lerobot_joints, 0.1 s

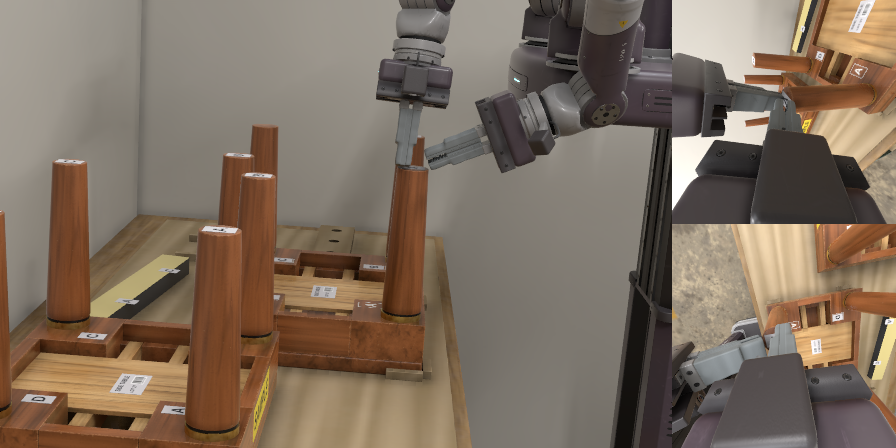R joints -62 67 -15 79 5 35 -32, 318 327 1150, 7 24 -97, 100 -1 7, 0. L joints 84 38 47 131 -70 -73 -128, 275 319 1152, 91 0 -42, -42 0 -91, 4. Torso joints 959. Base. Camera 342 1794 1391, 4 -97 -22, -100 -5 6
{"right_j1.pos": -62.2, "right_j2.pos": 66.6, "right_j3.pos": -15.1, "right_j4.pos": 79.2, "right_j5.pos": 5.5, "right_j6.pos": 35.1, "right_j7.pos": -31.9, "right_grip.pos": 0, "left_j1.pos": 84.3, "left_j2.pos": 38.4, "left_j3.pos": 46.6, "left_j4.pos": 131.1, "left_j5.pos": -70.4, "left_j6.pos": -73.3, "left_j7.pos": -128.0, "left_grip.pos": 4, "t1.pos": 959.4, "forward.pos": 0.0, "left.pos": 0.0, "turn_left.pos": 0.0}

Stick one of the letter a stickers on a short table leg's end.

{"right_j1.pos": -62.2, "right_j2.pos": 67.0, "right_j3.pos": -14.9, "right_j4.pos": 79.0, "right_j5.pos": 5.3, "right_j6.pos": 34.5, "right_j7.pos": -31.8, "right_grip.pos": 0, "left_j1.pos": 88.2, "left_j2.pos": 37.7, "left_j3.pos": 46.2, "left_j4.pos": 131.9, "left_j5.pos": -73.3, "left_j6.pos": -71.0, "left_j7.pos": -128.5, "left_grip.pos": 7, "t1.pos": 959.3, "forward.pos": 0.0, "left.pos": 0.2, "turn_left.pos": 0.0}
